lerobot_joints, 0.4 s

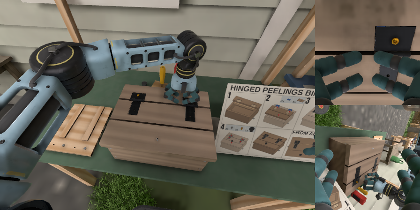R joints 115 111 -95 123 148 -96 -78, 273 -291 320, -8 82 -56, -20 54 82, 99, tips 19 -58 131, 19 58 131, -19 58 131, -19 -58 131. L joints 98 5 -96 70 -82 87 -27, 507 -29 178, 1 0 -100, -1 -100 0, 13, tips 19 15 109, 19 -15 109, -19 -14 109, -19 14 109. Torso joints 676. Base. Head 8 49. Camera 130 7 581, 65 9 -76, 14 -99 0
{"right_j1.pos": 115.4, "right_j2.pos": 111.3, "right_j3.pos": -95.2, "right_j4.pos": 122.7, "right_j5.pos": 147.9, "right_j6.pos": -96.3, "right_j7.pos": -77.7, "right_grip.pos": 89, "right_thumb_x.pos": 18.9, "right_thumb_y.pos": -57.7, "right_thumb_z.pos": 130.7, "right_index_x.pos": 18.6, "right_index_y.pos": 57.6, "right_index_z.pos": 131.1, "right_middle_x.pos": -18.6, "right_middle_y.pos": 57.7, "right_middle_z.pos": 131.3, "right_ring_x.pos": -18.6, "right_ring_y.pos": -58.0, "right_ring_z.pos": 131.1, "left_j1.pos": 97.8, "left_j2.pos": 5.5, "left_j3.pos": -96.0, "left_j4.pos": 69.9, "left_j5.pos": -81.5, "left_j6.pos": 87.3, "left_j7.pos": -26.7, "left_grip.pos": 12, "left_thumb_x.pos": 18.5, "left_thumb_y.pos": 15.0, "left_thumb_z.pos": 108.9, "left_index_x.pos": 18.6, "left_index_y.pos": -14.6, "left_index_z.pos": 109.0, "left_middle_x.pos": -18.6, "left_middle_y.pos": -14.2, "left_middle_z.pos": 108.7, "left_ring_x.pos": -18.6, "left_ring_y.pos": 14.3, "left_ring_z.pos": 108.7, "t1.pos": 676.0, "forward.pos": 0.0, "left.pos": 0.0, "turn_left.pos": 0.0, "pan.pos": 7.9, "tilt.pos": 49.0}

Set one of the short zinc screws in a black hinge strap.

{"right_j1.pos": 115.4, "right_j2.pos": 111.3, "right_j3.pos": -95.2, "right_j4.pos": 122.6, "right_j5.pos": 147.9, "right_j6.pos": -96.5, "right_j7.pos": -77.7, "right_grip.pos": 89, "right_thumb_x.pos": 18.9, "right_thumb_y.pos": -57.8, "right_thumb_z.pos": 130.6, "right_index_x.pos": 18.6, "right_index_y.pos": 57.0, "right_index_z.pos": 131.3, "right_middle_x.pos": -18.6, "right_middle_y.pos": 57.4, "right_middle_z.pos": 131.1, "right_ring_x.pos": -18.6, "right_ring_y.pos": -59.0, "right_ring_z.pos": 131.0, "left_j1.pos": 100.4, "left_j2.pos": 31.6, "left_j3.pos": -96.9, "left_j4.pos": 95.4, "left_j5.pos": -81.6, "left_j6.pos": 87.7, "left_j7.pos": -27.4, "left_grip.pos": 19, "left_thumb_x.pos": 18.5, "left_thumb_y.pos": 18.9, "left_thumb_z.pos": 108.9, "left_index_x.pos": 18.6, "left_index_y.pos": -18.9, "left_index_z.pos": 108.9, "left_middle_x.pos": -18.6, "left_middle_y.pos": -18.6, "left_middle_z.pos": 108.5, "left_ring_x.pos": -18.6, "left_ring_y.pos": 18.8, "left_ring_z.pos": 108.5, "t1.pos": 675.8, "forward.pos": 0.0, "left.pos": 0.1, "turn_left.pos": 0.0, "pan.pos": 7.9, "tilt.pos": 49.0}
